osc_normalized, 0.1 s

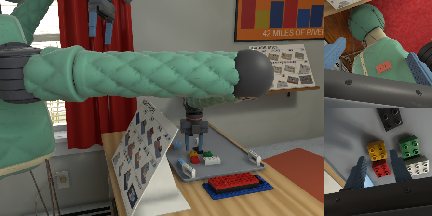R 712 -168 850, -1 -1 -100, 85 -53 0, 41. L 365 -89 1310, -21 -15 -97, -72 -65 26, 110. Base. Camera -41 -1020 1336, 55 79 -27, 82 -58 -2

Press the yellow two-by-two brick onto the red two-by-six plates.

[-0.002, -0.002, 0.001, 0.000, 0.000, 0.000, 0.25, -0.003, -0.003, 0.001, 0.000, 0.000, 0.000, -1.00, 0.000, 0.000, 0.000]
